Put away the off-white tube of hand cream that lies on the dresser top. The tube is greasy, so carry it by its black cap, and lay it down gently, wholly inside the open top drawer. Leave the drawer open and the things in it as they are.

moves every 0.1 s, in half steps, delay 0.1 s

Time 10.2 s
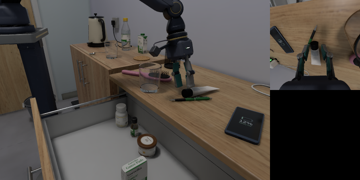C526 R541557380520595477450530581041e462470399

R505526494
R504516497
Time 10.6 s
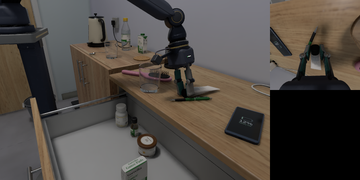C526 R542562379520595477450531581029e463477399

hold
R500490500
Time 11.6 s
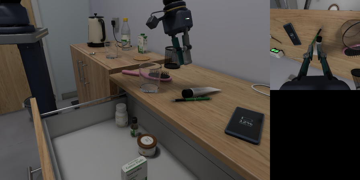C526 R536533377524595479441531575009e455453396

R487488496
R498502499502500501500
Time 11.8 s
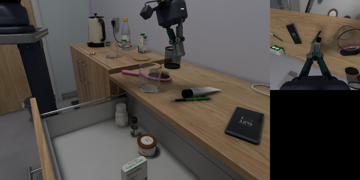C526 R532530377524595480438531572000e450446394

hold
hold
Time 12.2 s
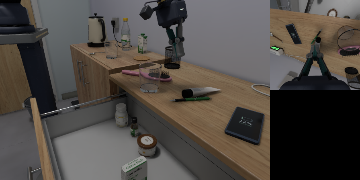C526 R532530376524595480438531572000e450446393

R516548508501514503500
R522564513502520505500
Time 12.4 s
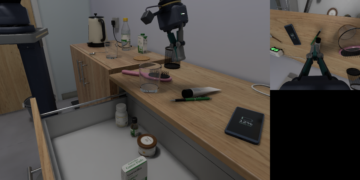C526 R534534377523595480441531575000e451448394

R524572514503522504500
R522568513501520503500
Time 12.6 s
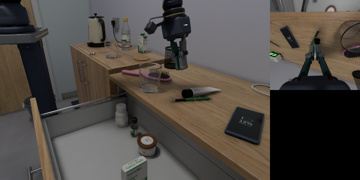C526 R536542378519596479446528580008e456455396

R519552512499516502500
R513532506500508500500
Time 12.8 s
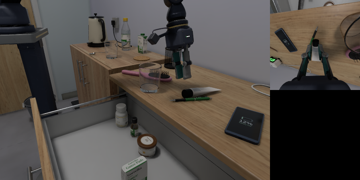C526 R539549380516596478452528583025e460464399

R506516501
R502506501500500500500
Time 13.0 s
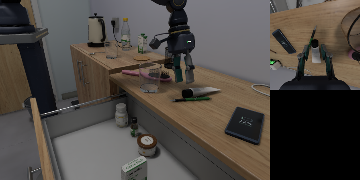C526 R540552380516596477454527585040e462469400

hold
hold
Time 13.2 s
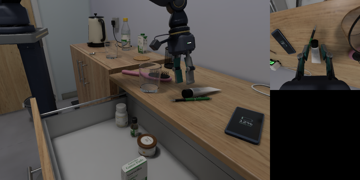C526 R540552380516596477454528585039e462470400

R501506498
R504516495
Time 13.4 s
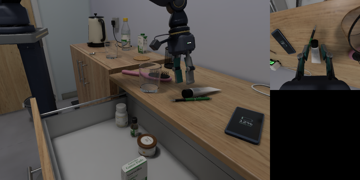C526 R540553380516596477454528584039e462470400

R507530495
R508538493
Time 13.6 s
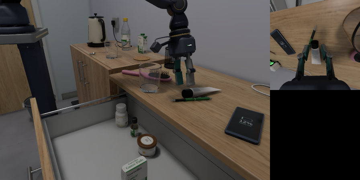C526 R541555380516596477454528584039e462472400

R506532492
R504524493500498500461
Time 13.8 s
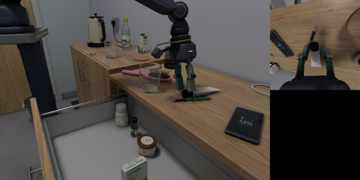C526 R541559379516596477454527585039e463476401

R504520495
R504516497
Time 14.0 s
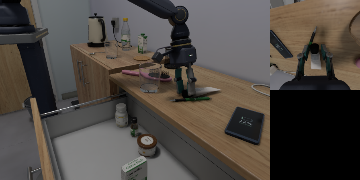C526 R542561378516596478453527584039e463480401

hold
R501502498
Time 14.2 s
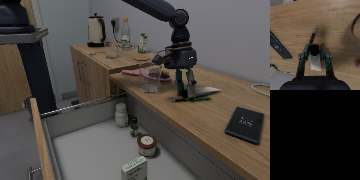C526 R542563378516596478453527584034e464482401

hold
hold
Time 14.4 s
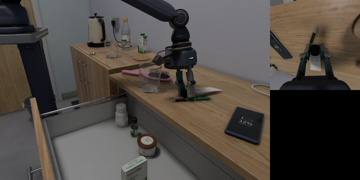C526 R542563378516596478453527584029e464482401

hold
R500488500
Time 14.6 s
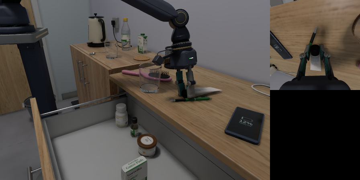C526 R542563378516596478453527584029e464482401

R500474500
R500450500
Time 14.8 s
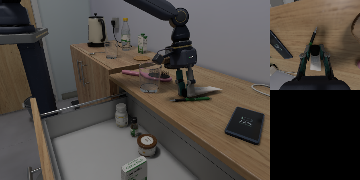C526 R542561378516596477453528584029e464482401

R497432501
R490414497500494500500
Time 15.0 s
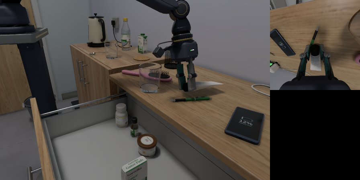C526 R542555378516596477453528584029e463477400

R480404495500486500500
R463406493502480501500
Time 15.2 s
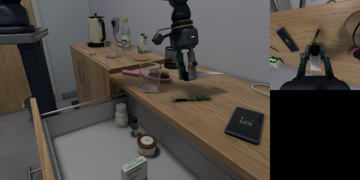C526 R540542377518596478449528581029e460463398

R445416489502478501500
R427436482500476500500
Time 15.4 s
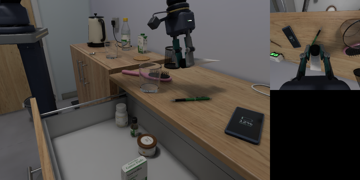C526 R536534376519596480444528578029e457457397

R412458479500474500500
R404478477502474501500
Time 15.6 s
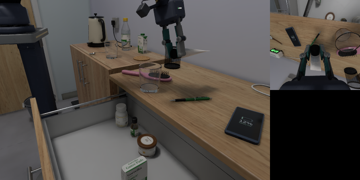C526 R527528374521596481437528572029e449445393

R398494477501472503500
R398504477501472503500
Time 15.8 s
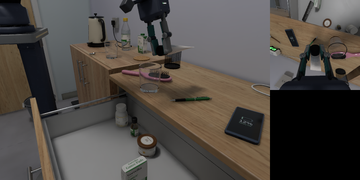C526 R516526372523596484430528565029e441436390

R398510477499472502500
R398512477500470500500
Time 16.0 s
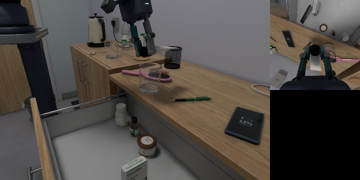C526 R501527369525596487421528555029e428428386

R401516476502470501500
R402526476501472503500
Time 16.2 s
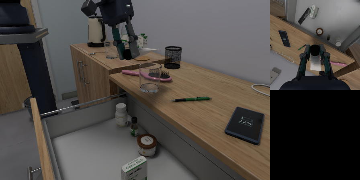C526 R493528367526596489417528548029e424426384

R408538479499474502500
R418556480500476500500
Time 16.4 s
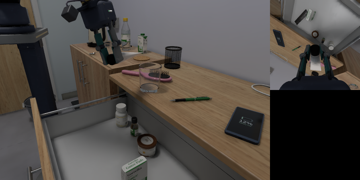C526 R482532364527596492412528538029e417424381

R430572483502478501500
R450586489502480501500
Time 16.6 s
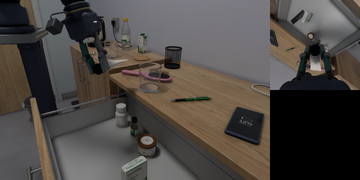C526 R473539362527596494409528530029e412425377

R468596493500482500500
R481602497500488500500
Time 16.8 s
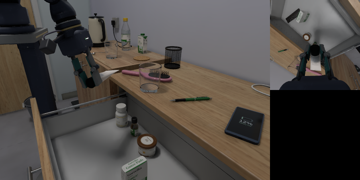C526 R469549361528596497407528523029e413429371

R494600499499494502500
R498592499
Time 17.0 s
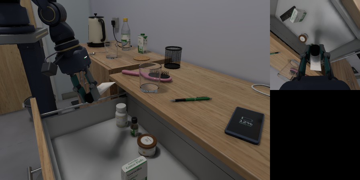C526 R467561361528596499406527520029e419436368

R500578500
R501556498498500499500
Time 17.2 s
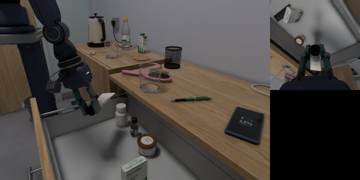C526 R467573361527596499406527519029e431446369

R501536498
R500516500
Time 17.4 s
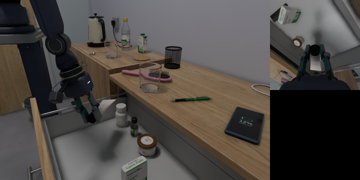C526 R467576361528596498406527519029e433449369

hold
hold
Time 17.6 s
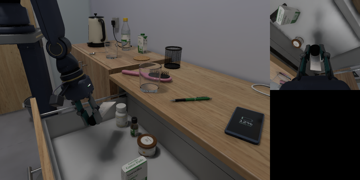C526 R467578361528596498406528519029e435450369

R500500500
R500502500
R502510501
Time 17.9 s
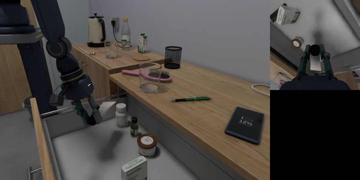C526 R467578361528596498406527519029e435450370

R504524500
R509542500
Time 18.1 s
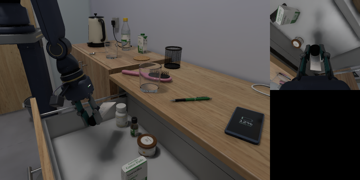C526 R467579361528596498406527519029e436451370

R513558500
R515570501
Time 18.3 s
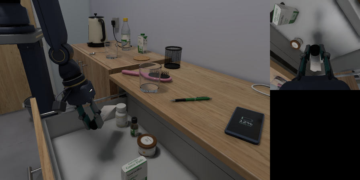C526 R468583361527596498406527519029e438455369

R513578500
R512580499
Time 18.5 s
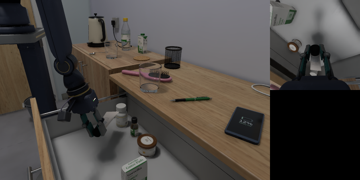C526 R470591361527596498406527519029e442463369

R511574501
R506558501
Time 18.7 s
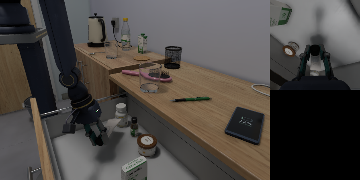C526 R471600361527596498406527519029e445472369

R503544499
R500528500
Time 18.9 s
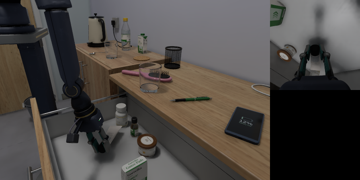C526 R472609361527596498406527519029e446481370

R500516500
R501512498
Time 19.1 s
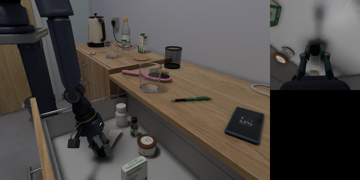C526 R472611361527596498406527519029e447482370

R500512500
hold
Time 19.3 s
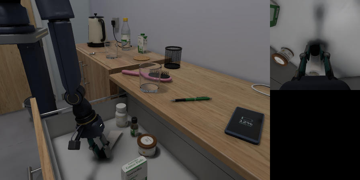C526 R472612361528596498406527519029e447484370

hold
hold
